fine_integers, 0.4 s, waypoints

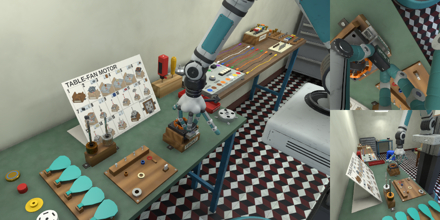R 463 136 128, 0 1 -100, 2 100 1, 24, tips 0 -40 146, 111 -36 131, 6 8 149, -6 8 149, -113 -36 129. Base. Camera 4 819 761, 54 -62 -57, -74 -68 4
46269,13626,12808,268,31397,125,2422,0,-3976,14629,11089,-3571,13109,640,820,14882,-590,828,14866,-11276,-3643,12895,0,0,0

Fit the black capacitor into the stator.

46244,13339,11616,254,31415,16,912,0,-2775,14220,11368,-3655,12817,-159,-1,14284,251,-93,14179,-11277,-3711,12886,-4,-4,0
